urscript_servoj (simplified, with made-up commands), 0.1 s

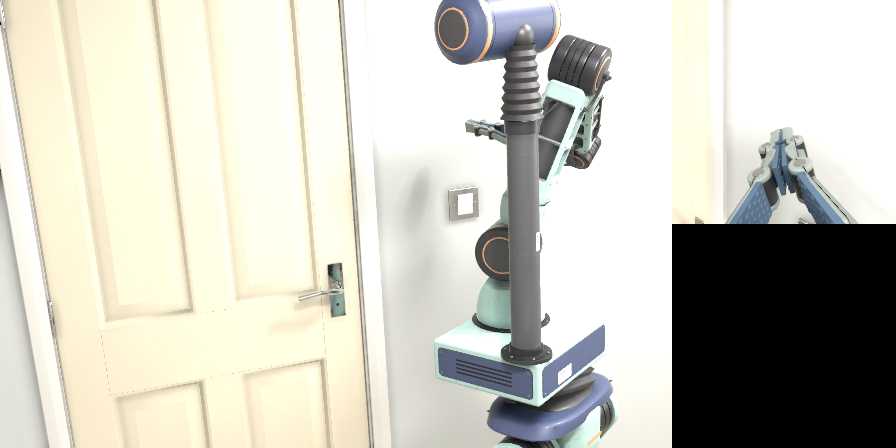R joints -14 -20 -94 132 90 72 26, 317 -337 1332, 99 -5 12, -9 -95 30, 0. Torso joints 390. Camera -800 1401 1656, 65 -72 -25, -75 -66 -7
servoj([-0.2463, -0.3525, -1.6340, 2.3112, 1.5704, 1.2513, 0.4460])
rq_move(255)
set_torso([0.390])

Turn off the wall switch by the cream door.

servoj([-0.3715, -0.4116, -1.7737, 2.2566, 1.4420, 1.2226, 0.3177])
rq_move(253)
